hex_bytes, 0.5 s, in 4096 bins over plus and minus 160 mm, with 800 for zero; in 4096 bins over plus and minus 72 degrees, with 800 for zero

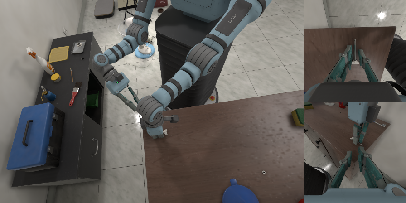R -143 588 300, 58 51 -63, -69 -10 -71, 18. L -60 643 197, 0 100 0, -9 0 100, 18. Camera 661, -11 88 47, 99 13 0

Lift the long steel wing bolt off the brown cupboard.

800800800800800800D968077FD805800800800FFF
